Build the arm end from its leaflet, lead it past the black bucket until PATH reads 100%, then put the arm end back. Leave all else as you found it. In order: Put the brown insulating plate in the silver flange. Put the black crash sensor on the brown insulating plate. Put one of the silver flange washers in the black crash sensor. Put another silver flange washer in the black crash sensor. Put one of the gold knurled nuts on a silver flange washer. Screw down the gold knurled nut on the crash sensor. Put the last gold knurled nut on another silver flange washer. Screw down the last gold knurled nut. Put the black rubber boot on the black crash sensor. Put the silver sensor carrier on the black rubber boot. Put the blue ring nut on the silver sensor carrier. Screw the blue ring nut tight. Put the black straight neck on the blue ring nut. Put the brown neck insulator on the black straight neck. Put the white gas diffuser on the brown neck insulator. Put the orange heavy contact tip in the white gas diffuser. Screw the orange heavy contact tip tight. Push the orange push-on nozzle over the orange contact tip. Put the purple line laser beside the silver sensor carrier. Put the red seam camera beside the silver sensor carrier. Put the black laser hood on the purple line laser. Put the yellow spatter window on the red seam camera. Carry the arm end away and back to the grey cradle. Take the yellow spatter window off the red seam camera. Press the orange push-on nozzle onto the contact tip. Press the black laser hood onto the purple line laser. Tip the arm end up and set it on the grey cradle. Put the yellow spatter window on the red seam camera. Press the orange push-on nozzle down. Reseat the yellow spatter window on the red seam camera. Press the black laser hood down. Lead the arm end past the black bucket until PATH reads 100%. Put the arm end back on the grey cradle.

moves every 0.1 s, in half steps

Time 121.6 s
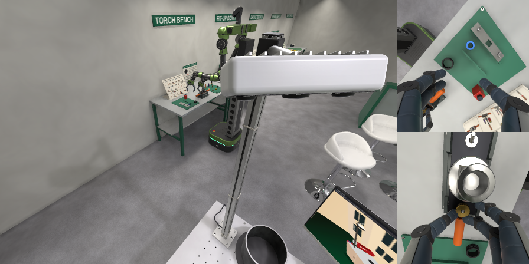C536 R510745851500600499586499448013t500486644i512530649m488502641e605659859 L475719797500600500400500498061t500540646i512461647m488461647e578665778

R510498510503660499500t500530483i500461484m500493497
R515500510503662499500t500519490i500476491m500496499
R518500510506626499500t500507497i500491497m500499499
R522500510507574497500t500498501i500503501m500500499
R521502508505494496500t500496501i500505501m500502500
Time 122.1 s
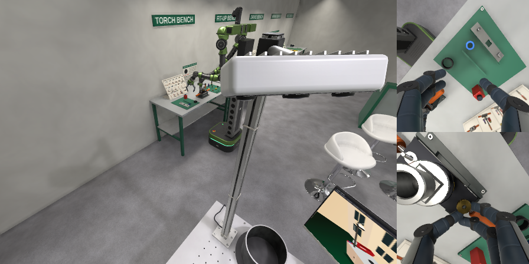C536 R509744851498600499514499401001t500491642i512521647m488498639e589650853 L475719797500600500400500498061t500540646i512461647m488461647e578665778

R519502504502424497500t500496500i500506500m500503500
R514502500501372498500t500497500i500505500m500505501
R510500500503348499500t500499499i500503500
R509500501502348501500i500499500m500506502
R510500502503356502500i500496500m500508504
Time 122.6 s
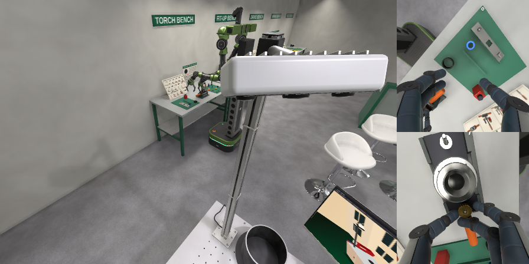C536 R510745851501600499574498432011t500484643i512527647m488497636e602657858 L476719797500600500400500498061t500540646i512461647m488461647e578665778

R508500503502376504500t500494503i500492499m500516511
R507500505502416504500i500486499m500515511
Rt500503500i500493498m500511508
R507504507t500519492i500485494m500500502
R507506507500504500500t500530485i500476489m500493497
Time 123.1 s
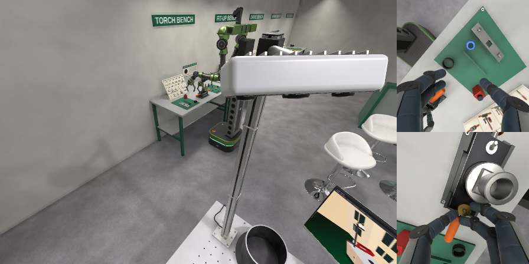C536 R510744851500600500598500481008t500485643i512520647m488498640e609660861 L476719797500600500400500498061t500540646i512461647m488461647e578665778

R507506507500540500500t500526485i500475488m500492496
R509506508501576498500t500525486i500473488m500489495
R511504505501610498500t500523488i500471488m500493497
R513504506501636498500
R514506505500654500500t500521489
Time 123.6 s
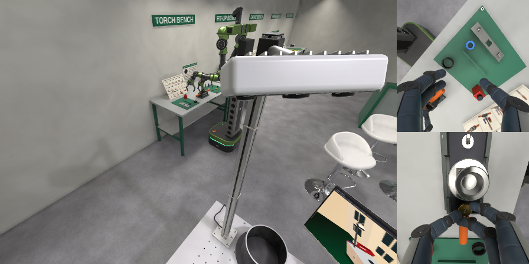C536 R510744852500600499580499440000t500491640i512519646m488494639e604658858 L476719797500600500400500498061t500540646i512461647m488461647e578665778

R512510504500666500500t500520490i500474489
R512510504503644499500t500511495i500487495m500497498
R515512506503600495500t500501499i500501501m500501500
R518514505503528495500t500500499i500505502m500502500
R521514505503452495500t500499499i500507502m500503500
